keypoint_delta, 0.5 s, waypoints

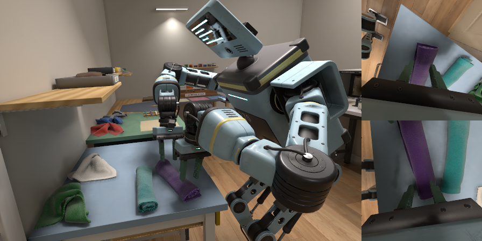R -64 342 753, -2 97 -26, -89 -13 -43, 41. L 11 343 610, -17 99 4, -87 -13 -48, 41. Base. Camera 1162, -1 25 97, 100 5 0

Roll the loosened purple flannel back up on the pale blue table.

R500529500499501501501499498 L501530502498500500498501498 B500500500
